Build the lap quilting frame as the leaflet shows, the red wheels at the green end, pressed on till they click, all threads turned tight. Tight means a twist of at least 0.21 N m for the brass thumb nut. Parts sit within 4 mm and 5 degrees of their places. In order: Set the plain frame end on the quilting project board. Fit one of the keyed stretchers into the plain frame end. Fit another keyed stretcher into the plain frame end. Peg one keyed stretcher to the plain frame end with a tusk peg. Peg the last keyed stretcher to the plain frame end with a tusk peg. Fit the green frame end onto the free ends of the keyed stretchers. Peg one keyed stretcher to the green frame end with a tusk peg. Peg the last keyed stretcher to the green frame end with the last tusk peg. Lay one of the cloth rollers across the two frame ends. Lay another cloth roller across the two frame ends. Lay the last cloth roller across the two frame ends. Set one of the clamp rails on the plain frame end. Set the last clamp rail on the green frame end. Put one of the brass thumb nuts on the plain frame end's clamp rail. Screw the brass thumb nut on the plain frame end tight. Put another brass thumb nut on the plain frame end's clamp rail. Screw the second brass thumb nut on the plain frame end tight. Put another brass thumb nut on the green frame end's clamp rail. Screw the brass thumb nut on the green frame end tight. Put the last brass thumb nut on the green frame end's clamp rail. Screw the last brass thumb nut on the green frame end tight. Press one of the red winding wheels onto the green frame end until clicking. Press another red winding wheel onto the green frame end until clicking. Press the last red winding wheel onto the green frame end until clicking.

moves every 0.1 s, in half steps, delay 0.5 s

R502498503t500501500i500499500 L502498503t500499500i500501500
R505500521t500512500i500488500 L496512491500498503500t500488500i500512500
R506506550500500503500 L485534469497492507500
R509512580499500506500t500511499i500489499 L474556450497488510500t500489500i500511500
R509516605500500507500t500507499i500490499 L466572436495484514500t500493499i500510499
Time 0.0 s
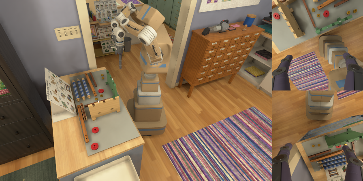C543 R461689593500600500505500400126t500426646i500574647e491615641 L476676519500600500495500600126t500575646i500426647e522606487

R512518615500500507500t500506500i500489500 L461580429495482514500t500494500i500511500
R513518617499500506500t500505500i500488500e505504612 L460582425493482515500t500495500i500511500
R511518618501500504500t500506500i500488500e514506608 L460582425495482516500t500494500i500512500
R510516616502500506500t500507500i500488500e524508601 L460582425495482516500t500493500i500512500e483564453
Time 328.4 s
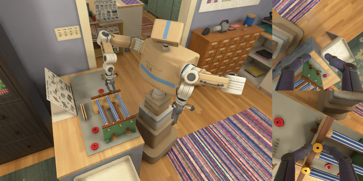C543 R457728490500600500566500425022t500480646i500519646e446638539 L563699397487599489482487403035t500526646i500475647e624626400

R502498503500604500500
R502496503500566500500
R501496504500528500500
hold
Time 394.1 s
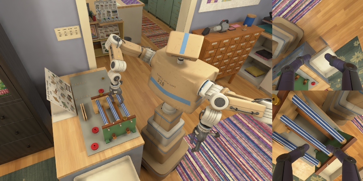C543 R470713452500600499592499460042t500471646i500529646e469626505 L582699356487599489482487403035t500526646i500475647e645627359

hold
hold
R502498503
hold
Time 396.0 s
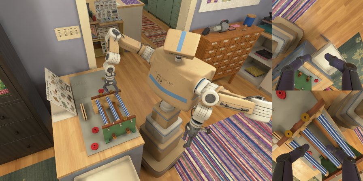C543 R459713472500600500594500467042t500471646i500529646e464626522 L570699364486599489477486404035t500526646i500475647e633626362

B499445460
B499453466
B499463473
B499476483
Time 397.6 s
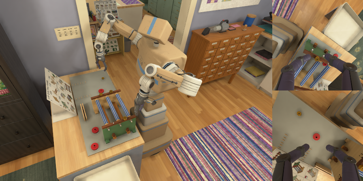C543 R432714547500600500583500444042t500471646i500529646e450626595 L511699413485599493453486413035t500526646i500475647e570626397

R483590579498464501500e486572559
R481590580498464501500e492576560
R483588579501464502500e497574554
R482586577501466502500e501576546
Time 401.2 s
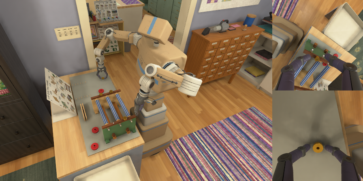C543 R421772586500600500600500505034t500474646i500525646e447666619 L511699413485599493453486413035t500526646i500475647e570626397

Rt500499500i500499500
Rt500504498i500492497
Rt500509496i500485494
Rt500513495i500481492
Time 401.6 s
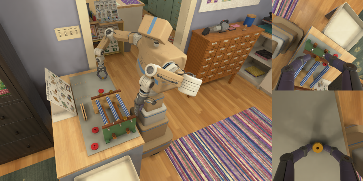C543 R421772586500600500600500505026t500479646i500521647e447666619 L511699413485599493453486413035t500526646i500475647e570626397

R502484499500498500500
R502460499t500512496
R501432492500492500500i500483494
R503410480500478500500
R502396469500464500500
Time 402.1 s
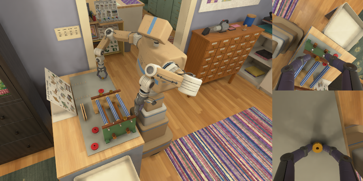C543 R421772586500600500600500504022t500480645i500519646e447666619 L511699413485599493453487413035t500526646i500475647e570626397

R501388460502454499500
R502384454502450499500
R503382453502448499500e498426467
R503384453502446499500e502416459
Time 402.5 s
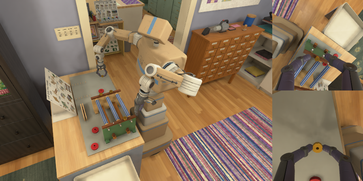C543 R421762585500600500600500509022t500480645i500519646e448663621 L511699413485599493453486413035t500526646i500475647e570626397

R502384452502444499500e508412453
R501398447500440500500e508426450
R503426443499436498500e503448443
R502458442500434497500e497468441
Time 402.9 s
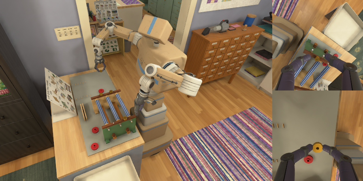C543 R421739576499600500591501541022t500480645i500519646e448651619 L511699413485599493453487413035t500526646i500475647e570626397

R502480444500436500500e493482443
R500494453500446500500e495490452
R503498466500460500500
R503498480498476501500
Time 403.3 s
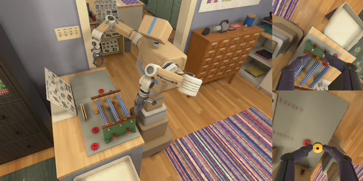C543 R422715564500600500561500579022t500480645i500519646e450632608 L511699413485599493453486413035t500526646i500475647e570626397

R503498493498490501500
hold
hold
hold
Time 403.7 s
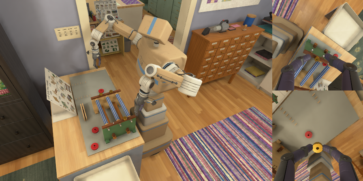C543 R421713554500600500529500596022t500480645i500519646e449629600 L511699413485599493453487413035t500526646i500475647e570626397

hold
hold
R502498503
hold
hold
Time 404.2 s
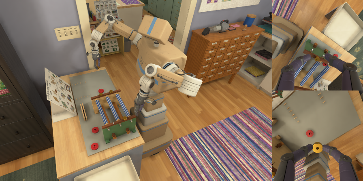C543 R421713553500600500522500598022t500480645i500519646e449629598 L511699413485599493453487413035t500526646i500475647e571626397

hold
B500504502
B499514508
B498529516
B497543524
B496552529
B495556532
B495555531
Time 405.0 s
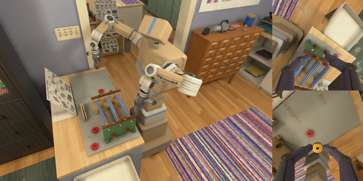C543 R422714552500600500522500598022t500480645i500519646e449629595 L512699413485599493453486413035t500526646i500475647e573626395

B496547527
B497536520
B498522512
B500511506
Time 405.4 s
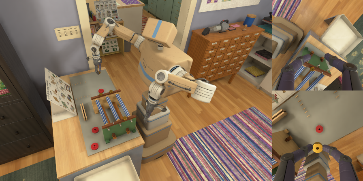C543 R430713525500600500514500599022t500480645i500519646e454629569 L530699393485599492460487409035t500526646i500475647e594627379

B502514509
B504527516
B505542524
B505553530
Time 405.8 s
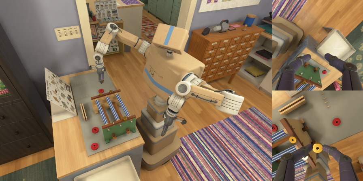C543 R440713501500600500507500600022t500480645i500519646e460629550 L549699376485599491466487407035t500526646i500475647e610626369

B506558534
B506555532
B506548526
B504535520
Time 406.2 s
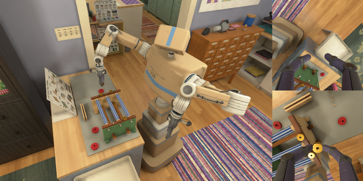C543 R441714494500600499505501600022t500480645i500519646e461629541 L553698372486599490468486406035t500526646i500475647e616626365

B502519512
hold
R495506506500500497500
hold
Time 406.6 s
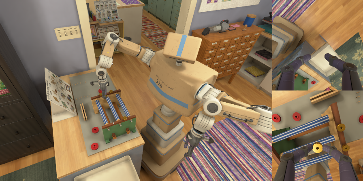C543 R451714458500600501495499600022t500480645i500519646e468628513 L575700347487599490477487403035t500526646i500475647e640627350

hold
R512498499
hold
hold
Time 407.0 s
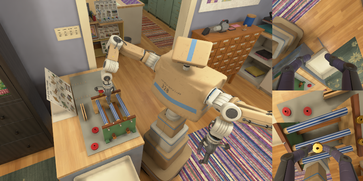C543 R459713447499600500492500600022t500480645i500519646e471628502 L587699341487598489481486403035t500526646i500475647e650626344

R502502503500498500500 L501500504
R509502491500482500500
R514500475500464500500
R519502462500448500500
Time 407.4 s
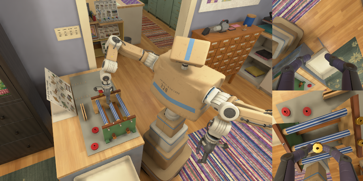C543 R459713447500600500491500600022t500480645i500519646e471628502 L586699341487599489481486403035t500526646i500475647e651627344

R522502452500438500500
R524504451500432500500
R522504452500432500500
R522504452499434498500
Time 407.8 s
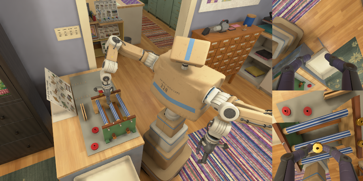C543 R459713446500600500483500599022t500480645i500519646e472627499 L586699341487599489481486403035t500526646i500475647e651627344

R522502452499434498500
R522502452500434500500
R520506453500434500500
R521518458499438498500
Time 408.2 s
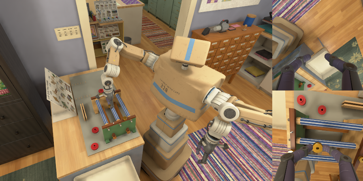C543 R462714436500600500446499584022t500480645i500519646e475626491 L586699341487599489481486403035t500526646i500475647e651627344

R519528464499446498500
R512540482500466500500
R506542498498486501500
R505530506
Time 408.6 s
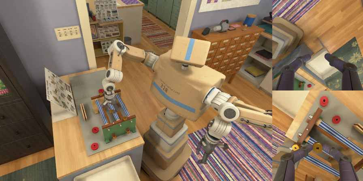C543 R467714424500600501410500544022t500480645i500519646e481625477 L586699341487599489481486403035t500526646i500475647e651627344

hold
hold
hold
hold
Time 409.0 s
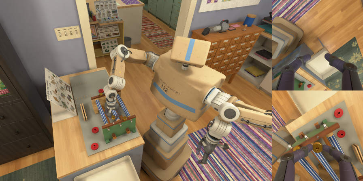C543 R469719416500600501401500514022t500480645i500519646e484628470 L586699341487599489481486403035t500526646i500475647e651627344

hold
R503504508
hold
hold
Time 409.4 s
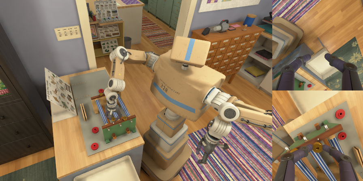C543 R469723416500600500401500512022t500480645i500519646e483630470 L586699341487599489481486403035t500526646i500475647e651627344

hold
R502502506502498499500
R502504503502494499500
R502506503500492500500
R502506503500490500500
R502506503500490500500
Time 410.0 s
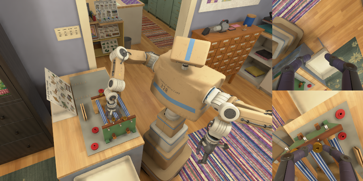C543 R469723416500600500401500512022t500480645i500519646e483630470 L586699341487599489481486403035t500526646i500475647e651627344

R502506503500492500500
R502506503500492500500
R502506503500492500500
R502508503500492500500
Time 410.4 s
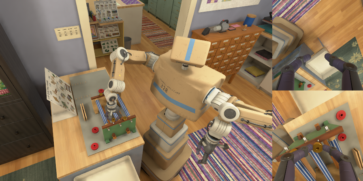C543 R469724415500600501400500506022t500480645i500519646e484630469 L586699341487599489481486403035t500526646i500475647e651627344

R504508505500492500500
R504510505
R503512508
R503512508
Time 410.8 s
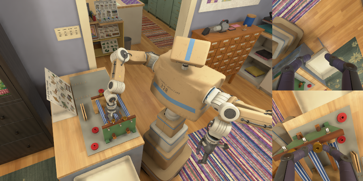C543 R469725414500600501400500500022t500480645i500519646e484631468 L586699341487599489481486403035t500526646i500475647e651627344

R504512509
R503510508
R503500508 L504500505
hold
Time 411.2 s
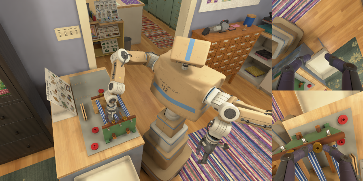C543 R469726414500600501400500496022t500480645i500519646e484632467 L586699341487599489481486403035t500526646i500475647e651627344

hold
hold
hold
hold
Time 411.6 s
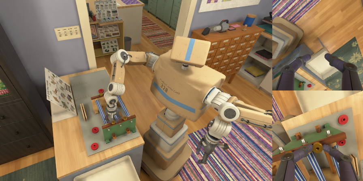C543 R469728414500600501400500496022t500481645i500519646e484633467 L586699341487599489481486403035t500526646i500475647e651627344

R504502509500544500500
R504502509500590500500t500510497
R504502509500610500500i500484494
R504502509502610499500t500509497 L500498507
R506502508502612499500i500485494
R506504508500612500500t500509497i500485495
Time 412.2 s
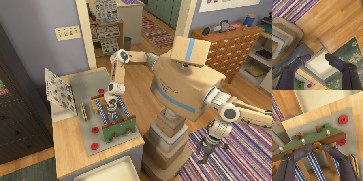C543 R469727414500600501400500506022t500481645i500519646e484633467 L586699341487599489481486403035t500526646i500475647e651627344

R507504510500612500500i500486495
R507502510500612500500t500508497e508528474
R506502508503612500500e516518471
R506502508503612500500e516514474
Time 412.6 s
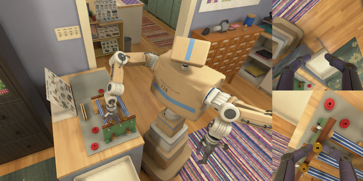C543 R469727414500600501428500569022t500480645i500519646e481636467 L586699341487599489481486403035t500526646i500475647e651627344

R506502508500610500500e513518473
R506504508500612500500e512516476
R506504508500612500500e514514475
R506502508501612502500e516514474
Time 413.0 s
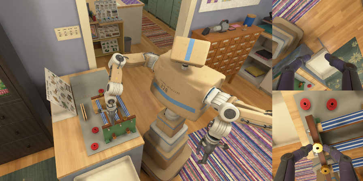C543 R469727414500600501510499600022t500480645i500519646e479641468 L586699341487599489481486403035t500526646i500475647e651627344

R506502508503612500500e516514474
R506502508502612499500e513520473
R506504508500612500500e511518477
R504504509500614500500e512516476
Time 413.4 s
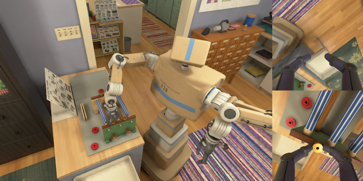C543 R469727414500600500571499570022t500480645i500519646e479641468 L586699341487599489481486403035t500526646i500475647e651627344

R504502509500612500500e514512475
R504502509500610500500e513518473
R504502509503612500500e516514474
R504504509502612499500e516512474
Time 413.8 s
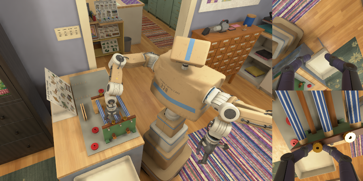C543 R469727414500600501599500487022t500480645i500519646e479641468 L586699341487599489481486403035t500526646i500475647e651627344

R506502508500612500500e514514475
R504502509500612500500e512516476
R504504509500612500500e514512475
R504502509501610502500e512516476
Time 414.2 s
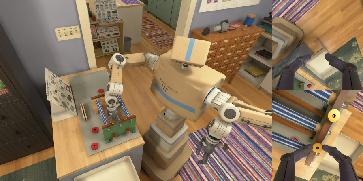C543 R469727414500600500567500426022t500480645i500519646e479641468 L586699341487599489481486403035t500526646i500475647e651627344

R505502511501612502500e511522475
R505504511502604499500e511524475
R505504511502568499500
R507502510500526500500
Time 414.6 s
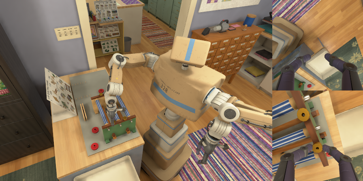C543 R469728414500600500483500401022t500480645i500518646e480640468 L586699341487599489481486403035t500526646i500475647e651627344

hold
hold
Rt500507498i500490497
R505502511502490499500t500502499i500497499
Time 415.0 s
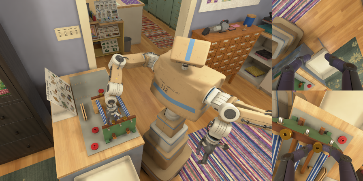C543 R469728414500600501425501434022t500480645i500519646e479642467 L586699341487599489481486403035t500526646i500475647e651627344

R504502509502450499500t500499500i500501500
R504502509499410498500t500496500i500503500
R504504509499390498500i500503500
R504502509500386500500e523492474
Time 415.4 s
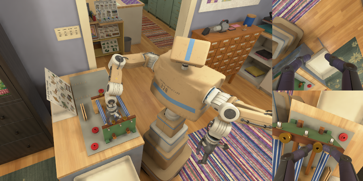C543 R469728414500600500424500435022t500480645i500519646e479642468 L586699341487599489481486403035t500526646i500475647e651627344

R504502509500386500500i500502500
R504500509500386500500t500499500i500502500
R504502509500388497500i500502500e514514475
R503502508500386497500t500499501e511522475
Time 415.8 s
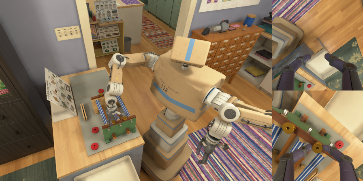C543 R469728414500600500468501405029t500477645i500522646e480640468 L586699341487599489481486403035t500526646i500475647e651627344

R504504509499386498500e506524478
R504502509500386500500e511520475
R504502509500386500500e511518475
R505502506500388500500e511520475
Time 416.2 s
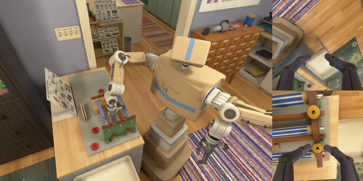C543 R469727414500600500538500408032t500476645i500524646e482636468 L586699341487599489481486403035t500526646i500475647e651627344

R503502508500386500500e511520475
R504502509500386500500e511520475
R504500509500386500500e511516477
R504502509500388497500e512516476
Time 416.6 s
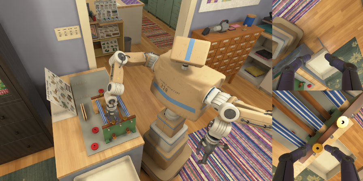C543 R469728414500600501597500475033t500475646i500525646e481636468 L586699341487599489481486403035t500526646i500475647e651627344

R504502509502388499500e513518473
R503502508500386500500e512516476
R504502509499386498500e511516477
R504502509499388498500e509516479
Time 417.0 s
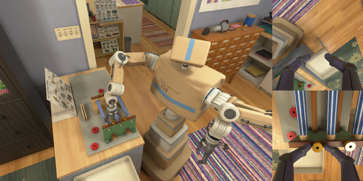C543 R469727414500600500583500556033t500475646i500525646e481636468 L586699341487599489481486403035t500526646i500475647e651627344

R504502509500386500500e508524474
R503502508500388500500e510522476
R503502508500386500500e511518475
R504500509500386500500e512514476
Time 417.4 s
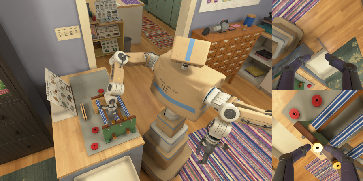C543 R469728414500600501526499596033t500475646i500525646e482636467 L586699341487599489481486403035t500526646i500475647e651627344

R504502509500388497500
R503502508500386497500
R502500506499386498500
R503502508500396500500
